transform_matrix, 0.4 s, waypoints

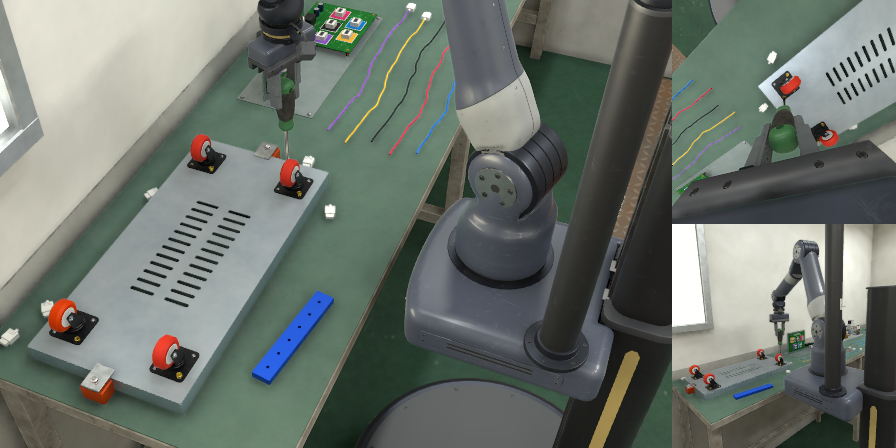R 481 -116 184, 0 0 -100, 34 94 0, 31. Base. Camera -57 944 1049, 27 -66 -70, -92 -39 0
matrix: -0.939 0.345 0.000 0.481 0.345 0.939 0.002 -0.116 0.001 0.002 -1.000 0.184; gripper: 0.031
base: 0.000 0.000 0.000

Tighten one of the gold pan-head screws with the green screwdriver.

matrix: -0.843 -0.538 -0.003 0.482 -0.538 0.843 0.001 -0.118 0.002 0.003 -1.000 0.184; gripper: 0.021
